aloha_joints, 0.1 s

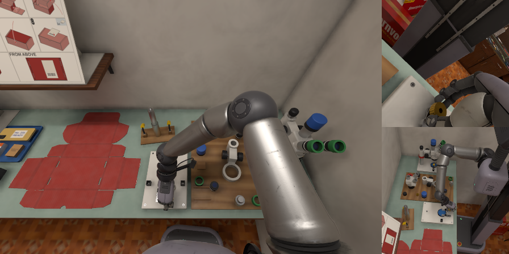R joints 105 -9 43 99 -26 -48 -121, 252 91 47, 0 0 -100, -100 4 0, 18, tips 13 23 105, 20 53 105, 5 55 106, -8 34 56. Torso joints 820. Base. Camera 124 5 683, 59 5 -81, 8 -100 0
[1.831, -0.153, 0.758, 1.731, -0.447, -0.841, -2.109, 0.23, 0.013, 0.023, 0.105, 0.020, 0.053, 0.105, 0.005, 0.055, 0.106, -0.008, 0.034, 0.056, 0.820, 0.000, 0.000, 0.000]

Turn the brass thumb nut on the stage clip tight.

[1.834, -0.143, 0.757, 1.742, -0.440, -0.823, -2.081, 0.18, 0.013, 0.026, 0.104, 0.020, 0.049, 0.105, 0.005, 0.053, 0.105, -0.008, 0.034, 0.056, 0.820, 0.000, 0.000, 0.000]
